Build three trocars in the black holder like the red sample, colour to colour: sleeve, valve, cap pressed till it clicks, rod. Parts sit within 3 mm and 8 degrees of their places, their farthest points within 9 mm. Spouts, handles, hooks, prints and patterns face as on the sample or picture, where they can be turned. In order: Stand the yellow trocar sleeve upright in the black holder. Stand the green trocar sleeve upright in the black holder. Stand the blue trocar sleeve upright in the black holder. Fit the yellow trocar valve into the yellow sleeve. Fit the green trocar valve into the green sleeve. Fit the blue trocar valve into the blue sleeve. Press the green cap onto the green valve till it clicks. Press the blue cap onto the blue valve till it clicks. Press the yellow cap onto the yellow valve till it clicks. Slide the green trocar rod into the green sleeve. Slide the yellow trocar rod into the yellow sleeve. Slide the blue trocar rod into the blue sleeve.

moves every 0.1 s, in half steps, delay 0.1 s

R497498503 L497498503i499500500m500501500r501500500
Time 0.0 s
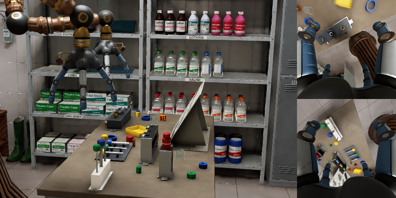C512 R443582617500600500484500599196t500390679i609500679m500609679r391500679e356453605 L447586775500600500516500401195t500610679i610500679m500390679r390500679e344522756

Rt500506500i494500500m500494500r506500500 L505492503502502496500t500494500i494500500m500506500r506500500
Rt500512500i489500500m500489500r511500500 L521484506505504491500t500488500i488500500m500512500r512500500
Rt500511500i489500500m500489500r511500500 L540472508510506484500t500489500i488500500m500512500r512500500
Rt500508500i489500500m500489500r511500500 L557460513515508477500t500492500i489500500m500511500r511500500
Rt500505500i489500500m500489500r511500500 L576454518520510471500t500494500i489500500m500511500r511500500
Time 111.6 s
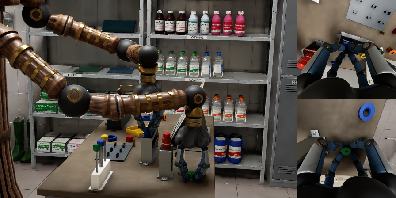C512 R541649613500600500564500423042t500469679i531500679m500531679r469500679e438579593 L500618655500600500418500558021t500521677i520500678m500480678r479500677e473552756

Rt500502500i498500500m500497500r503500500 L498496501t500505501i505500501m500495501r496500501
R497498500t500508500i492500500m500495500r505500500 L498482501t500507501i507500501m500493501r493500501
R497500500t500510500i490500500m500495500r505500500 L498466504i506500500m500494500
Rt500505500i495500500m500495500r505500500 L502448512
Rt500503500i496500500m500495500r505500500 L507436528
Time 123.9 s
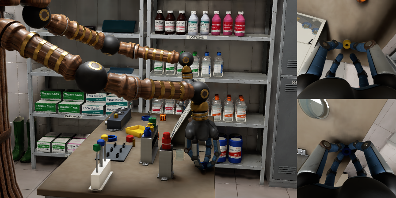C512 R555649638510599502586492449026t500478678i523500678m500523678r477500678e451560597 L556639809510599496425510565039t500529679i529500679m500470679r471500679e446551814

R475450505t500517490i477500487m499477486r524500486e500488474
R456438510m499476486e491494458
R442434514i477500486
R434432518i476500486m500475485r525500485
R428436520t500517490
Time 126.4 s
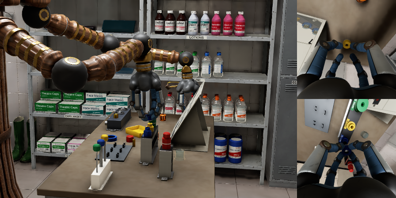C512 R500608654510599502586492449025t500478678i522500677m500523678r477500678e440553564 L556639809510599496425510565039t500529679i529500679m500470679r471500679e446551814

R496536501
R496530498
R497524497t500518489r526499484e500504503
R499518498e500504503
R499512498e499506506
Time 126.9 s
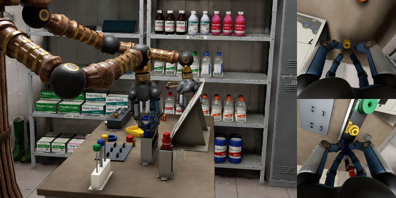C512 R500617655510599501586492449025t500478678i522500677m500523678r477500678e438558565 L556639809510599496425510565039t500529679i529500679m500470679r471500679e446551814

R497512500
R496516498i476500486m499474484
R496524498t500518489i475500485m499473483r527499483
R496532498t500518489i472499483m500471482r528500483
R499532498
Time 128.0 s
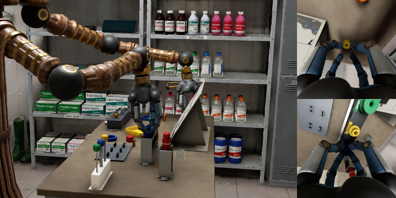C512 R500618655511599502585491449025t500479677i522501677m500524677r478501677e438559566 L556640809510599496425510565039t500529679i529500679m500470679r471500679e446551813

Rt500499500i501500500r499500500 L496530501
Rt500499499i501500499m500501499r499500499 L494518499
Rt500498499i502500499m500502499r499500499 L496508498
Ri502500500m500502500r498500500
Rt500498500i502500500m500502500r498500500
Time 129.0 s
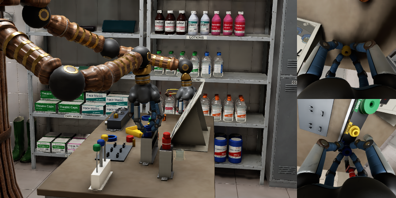C512 R500618655511599502586492449037t500473678i528500678m500529678r473500677e438559566 L556649809510599496425510565036t500527679i529500679m500471679r472500679e446555811

R490450488t500498501r498500501e506478492 Lt500495500i495500500m500505500r506500500
R483440473501502502500e498478481 Li495500500m500505500
R467452447500506503500r499500501e478486461 Lt500499500i499500500m500502499r502500499
R452472426500508503500e458496442 L497500497t500493495i490500494m500512493r512500493
R446482415500508503500e451482431 Lt500486492i481500489m500521488r521500488
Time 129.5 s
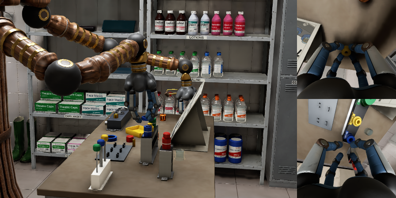C512 R496606649510599501585492447040t500470679i530500678m500530678r470500679e436554559 L556649809510599496425510565028t500523679i524500679m500475680r476500680e446555811

R446486412501510504500e449464425 L497496497t500486492i481500489m500521488r521500488
R446488412499512506500e443474430 L497482500i483500491m500519490r519500490
R445490413499514506500e437486438 L495462504t500489494i485500492m499516491r516500491e504480507
R445490413499514506500e437464435 L490438510r517500491e498470520
R445492413499514506500e432460436 L485418513m499517491e490466529
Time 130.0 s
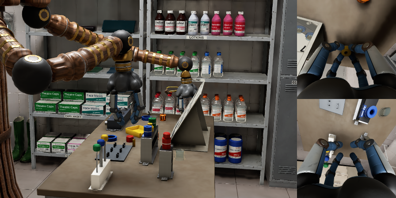C512 R482602625508600501579494439040t500470679i530500678m500530678r470500679e419549539 L556645810510599496425510565026t500522678i523500678m500477678r477500678e445554812

R445494413499514506500e426480447 L475404505t500487494i483499491m499518491r518500490e482464538
R445496413501512507500e421496454 L464400491t500485492i481499489m499521489r521500488
R446498412499512506500e417500459 L455408470t500484491i478500487m499523487r524500486
R448502414499512506500e416500463 L445422449t500483491m500524486
R452508423499512506500e425500471 L439440431t500484491
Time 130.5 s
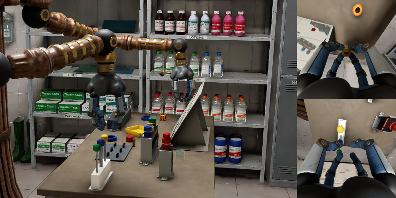C512 R465601599503600500570498428040t500470679i530500678m500530678r470500679e396544523 L546618807511599497425510565025t500522678i522500677m500477678r478500678e437545825

R461516436498510504500e437504479 L435458421498502501500m500524487
R477522462500508503500e465506492 L436472415i479500488m499523487
R491522486500506503500 L438480411500502503500
R499514498 L440488407
L443490405497504503500
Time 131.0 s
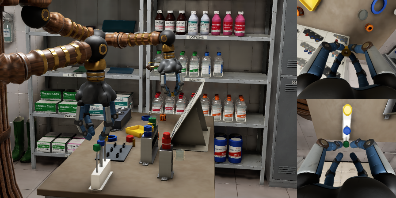C512 R459606588500600500564500423040t500470679i530500678m500530678r470500679e380545519 L529609785511599498425510566025t500521678i523500677m500477678r478500678e428545831

L444490403e508510491
L447488401e519506485
L452488397498502501500e528508477
L458490395
L462490394498502501500
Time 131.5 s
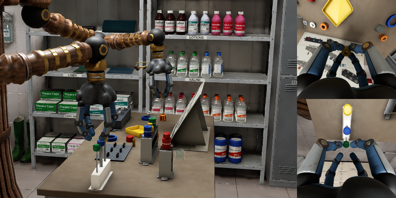C512 R459606588500600500564500423040t500470679i530500678m500530678r470500679e381545519 L515606758511599497427510567025t500521678i523500677m500477678r478500678e429548829

L467488393498504501500
L471488395e554498456
L475488394t500486493i483500491m500520490r520500489
L481488394498502501500t500485491i481500489m500522488r522500487
L485488393t500484491i479500489r523500487
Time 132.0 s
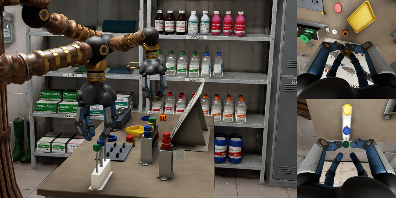C512 R459606588500600500564500423040t500470679i530500678m500530678r470500679e381545519 L508603728510599496428510569025t500522678i523500677m500477678r478500678e442549818

L490488392500502500500e564496427
L491490391500504500500t500486492i481500490m499521489r521500488e563492422
L492490393t500484491i479500488m499523487r523500487e558496419
L494490394t500487492i482500490m499520489r520500489e554496414
L494492394t500489494i486500493m499516492r516501492e548496414
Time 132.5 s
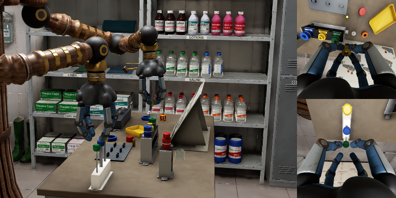C512 R459606588500600500564500423040t500470679i530500678m500530678r470500679e381545519 L506600697509600497429509570025t500521678i523500678m500476678r478500678e459549797

L492498395499502498500e543498413
L492504405t500487493i483500491m499519490r519500490e534502418
L495510421497502500500t500485492i481500489m500522488r522500488e524504431
L496518454t500483491i478500488m500524487r524500486
L497522487
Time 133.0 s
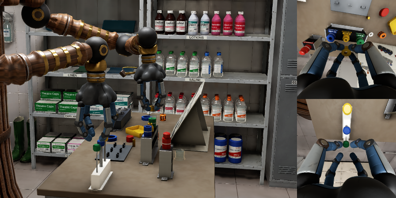C512 R459606587500600500564500423040t500470679i530500678m500530678r470500679e381545519 L505602671509600496430509571025t500522678i523500678m500477678r478500678e470548774

L497514503t500486492i482500490m499520489r521500488
Lt500489494i486500493m499516492r516500491
hold
Li487500493
Lr516500492
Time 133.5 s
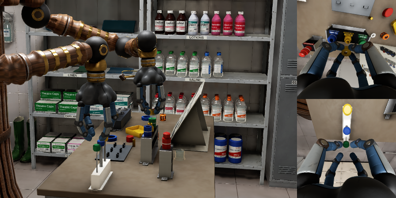C512 R459606588500600500564500423040t500470679i530500678m500530678r470500679e381545519 L505604671509599496430510571026t500522678i523500678m500476678r477500678e470550773

hold
R498498504 L499500506
R498498507
L499500506
hold
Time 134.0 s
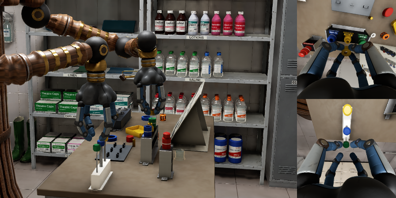C512 R459606588500600500564500423040t500470679i530500678m500530678r470500679e381546519 L505605671509599495430510571026t500522678i523500678m500476678r477500678e470550773

hold
L488516504
L479534506
L485538504
L495536504
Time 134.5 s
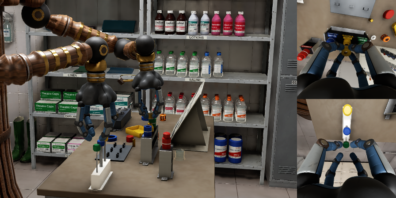C512 R459606588500600500564500423040t500470679i530500678m500530678r470500679e381546519 L502610672509599495430510571026t500522678i523500678m500476678r477500678e468553774

L498530504e496508498
R498498501 L497524503
L498516501
L497514503
L498512504
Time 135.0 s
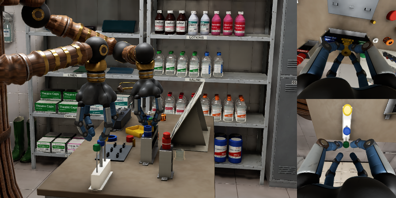C512 R459606588500600500564500423040t500470679i530500678m500530678r470500679e381545519 L502617672509599496430510571026t500522678i523500678m500476678r477500678e467556775

L500516503
L500524503t500487493i484501492m500519490r519500490
L500530503t500486493i480500489m500522488r522500488
L500530503t500484491i476500486m500526485r526500485
Lt500483491r526500485
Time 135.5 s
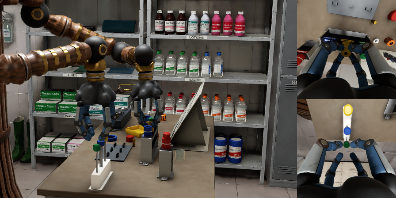C512 R458606588500600500564500423040t500470679i530500678m500530678r470500679e381545519 L502618672510599495430510571025t500521677i522499677m500476678r478500678e466557775

Lt500483490i475501485m500527484r527500484
Li474501485m500528483r528500483
R500500503t500502500i498500501m500498501r503500500 L500524503t500487493i480501489m500522488r521500488
R500514503t500503499i497500499m500498499r504500498 L500512503t500495498i493500497m500508497r508500497
R501530502t500507497i491500496m500491496r510500496 L500500503t500501500i500500501m500500501r499500500
R498536501500502500500t500501500i499500500m500499500r501500500 L498500501t500501500i501500500m500499500r499500500
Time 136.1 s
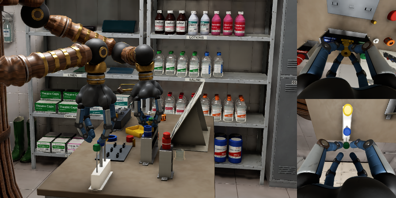C512 R458608588500600500564500423038t500472679i529500679m500529679r472500679e381546519 L502618672510599495430510571025t500521677i523499677m500476678r478500678e466557775

R497532503 Lt500502500i501500500m500499500r499500500
R497520503r496500502 L495500504i502500499m500498499r498500499
R497510503 Lt500503500i504500500m500496500r497500500
Rt500499500 Lt500503500r496500500
Lt500503500i502500500
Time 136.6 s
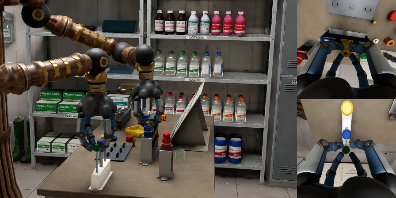C512 R459615588500600500563500423035t500473679i527500679m500527679r473500678e379551520 L502618672509599495430510571033t500525678i527499677m500472678r474500678e466557775

R497498503 L498498501t500503501i501500501
Lt500503501i501500501r498500501
Lt500503501i502501501
hold
R498500501t500505500i495500500m500496500r504500500 L498490501
R498502501 L498476501
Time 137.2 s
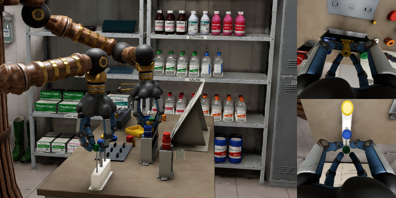C512 R459615588500600500563500423036t500472679i527500679m500527679r473500679e379551520 L502618672509599495430510571039t500529679i529500678m500470678r471500679e466557775

Rt500505500i495500500m500495500r505500500 L495456509e511476504
Rt500505500i495500500m500495500r505500500 L491436520500498500500e511466514
Rt500505500i495500500m500495500r505500500 L482434541500496500500
R498498504t500503499i495500498m500495498r504500498 L470448571501494502500
Rt500509494i484500491m500484491r515500491 L464460589501490504500e476472579
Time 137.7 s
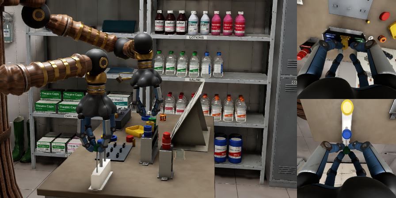C512 R459616588500600500563500423024t500479679i522500679m500522679r478500679e379551520 L501607674510599496430510570040t500530679i530500678m500470678r471500679e467551779

Rt500515490i476500485m500476485r524500485 L461468594501488504500e474456586
R498490501t500513492i480500487m500480488r520500488 L460472597501488504500e467460586
R498476501t500514492i479501487m500479488r521500488 L459476598502488506500e463450590
R498454501t500515491i477501485m500477486r523500486 L459474598502486506500e456454585
R498432501t500516491i476501485m500476485 L458474597502484506500e448474579
